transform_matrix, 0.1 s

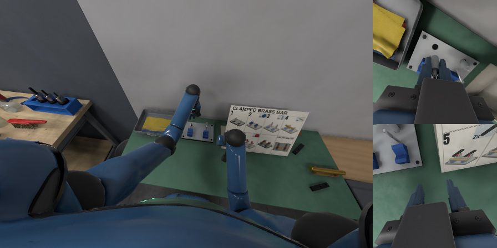R 457 -149 968, 36 0 -93, 1 -100 0, 49. L 633 54 964, 4 0 -100, 31 -95 1, 17. Base. Head 9 54. Camera 102 10 1621, 57 9 -81, 15 -99 0
right matrix: 0.934 0.005 0.357 0.457 0.006 -1.000 0.000 -0.149 0.357 0.002 -0.934 0.968; gripper: 0.049
left matrix: 0.951 0.308 0.041 0.633 0.308 -0.951 0.000 0.054 0.039 0.013 -0.999 0.964; gripper: 0.017
base: 0.000 0.000 0.000
head: 0.150 0.950

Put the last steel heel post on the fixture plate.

right matrix: 0.934 0.005 0.357 0.457 0.006 -1.000 0.000 -0.149 0.357 0.002 -0.934 0.969
left matrix: 0.950 0.312 0.011 0.637 0.312 -0.950 0.005 0.054 0.012 -0.001 -1.000 0.944; gripper: 0.000
